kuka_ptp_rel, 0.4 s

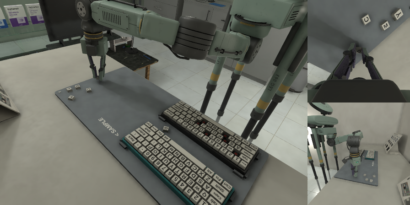R joints -11 106 92 86 -106 -89 -123, 703 -307 43, 0 0 -100, 76 -65 0, 16. Torso joints 618. Camera 949 334 440, -51 -59 -62, -79 60 8

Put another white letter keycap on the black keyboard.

PTP_REL {A1 -11.95, A2 3.02, A3 -3.76, A4 10.95, A5 -2.93, A6 -0.08, A7 -5.65}
GRIP(13.0)
